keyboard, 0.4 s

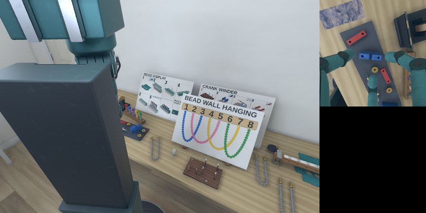R -408 587 924, -9 97 23, 97 3 23, 60, tips 0 -46 153, 30 17 153, -30 17 153. Base. Camera 738, -2 56 83, 100 3 0

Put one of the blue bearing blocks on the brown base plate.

> d5 f8 k7 e4 l2 x25 thumb 0 10 -2 index -10 -6 -4 middle 10 -6 -4
